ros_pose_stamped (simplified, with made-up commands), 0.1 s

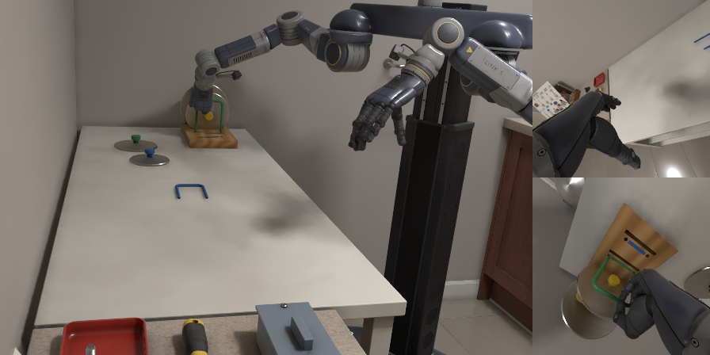R 152 -766 139, -52 -83 -19, 12 14 -98, 0, tips 18 38 105, 19 53 108, 6 45 63, -10 43 56, -22 42 51. L 455 182 237, 0 1 -100, -95 30 0, 96, tips 15 12 123, 21 -106 124, 4 -106 125, -13 -107 122, -28 -104 102. Base. Camera 1413 822 487, -68 -67 -29, -72 69 7
right_pose: {position: {x: 0.1515, y: -0.7662, z: 0.1393}, orientation: {x: -0.224, y: -0.738, z: 0.615, w: 0.167}}
right_gripper: {position: 0.0000}
right_thumb: {thumb_x: 0.0183, thumb_y: 0.0375, thumb_z: 0.1052}
right_index: {index_x: 0.0189, index_y: 0.0533, index_z: 0.1076}
right_middle: {middle_x: 0.0065, middle_y: 0.0447, middle_z: 0.0628}
right_ring: {ring_x: -0.0101, ring_y: 0.0432, ring_z: 0.0558}
right_little: {little_x: -0.0219, little_y: 0.0420, little_z: 0.0507}
left_pose: {position: {x: 0.4545, y: 0.1816, z: 0.2373}, orientation: {x: -0.592, y: 0.806, z: 0.002, w: 0.001}}
left_gripper: {position: 0.0960}
left_thumb: {thumb_x: 0.0150, thumb_y: 0.0120, thumb_z: 0.1231}
left_index: {index_x: 0.0211, index_y: -0.1057, index_z: 0.1242}
left_middle: {middle_x: 0.0040, middle_y: -0.1062, middle_z: 0.1253}
left_ring: {ring_x: -0.0125, ring_y: -0.1069, ring_z: 0.1215}
left_little: {little_x: -0.0281, little_y: -0.1044, little_z: 0.1022}
base: {forward: 0.0000, left: 0.0000, turn_left: 0.000}

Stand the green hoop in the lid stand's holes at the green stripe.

right_pose: {position: {x: 0.1520, y: -0.7663, z: 0.1342}, orientation: {x: -0.224, y: -0.738, z: 0.614, w: 0.167}}
right_thumb: {thumb_x: 0.0184, thumb_y: 0.0527, thumb_z: 0.0971}
right_index: {index_x: 0.0242, index_y: 0.0353, index_z: 0.0917}
right_middle: {middle_x: 0.0064, middle_y: 0.0439, middle_z: 0.0634}
right_ring: {ring_x: -0.0102, ring_y: 0.0435, ring_z: 0.0556}
right_little: {little_x: -0.0215, little_y: 0.0420, little_z: 0.0507}
base: {forward: 0.0000, left: -0.0001, turn_left: 0.000}
